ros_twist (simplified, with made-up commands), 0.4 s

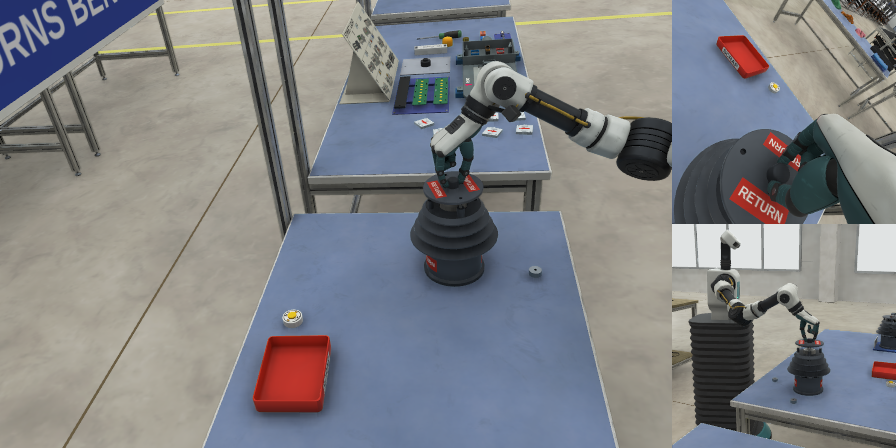R 514 -613 241, 0 0 -100, 100 8 0, 8, tips 15 30 124, 15 63 126, 7 44 64, -10 41 57, -21 40 52. Base. Camera 881 477 923, -8 -83 -56, -98 17 -12

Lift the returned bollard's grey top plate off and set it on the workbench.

twist: {linear: {x: -0.059, y: 0.154, z: 0.064}, angular: {x: 0.00, y: 0.00, z: 0.30}}
gripper: {position: 0.000}
thumb: {thumb_x: 0.000, thumb_y: 0.000, thumb_z: 0.000}
index: {index_x: 0.000, index_y: 0.000, index_z: 0.000}
middle: {middle_x: 0.000, middle_y: 0.003, middle_z: -0.001}
ring: {ring_x: -0.002, ring_y: 0.002, ring_z: -0.003}
little: {little_x: 0.000, little_y: 0.000, little_z: 0.000}
cmd_vel: {linear: {x: 0.000, y: 0.000}, angular: {z: 0.000}}
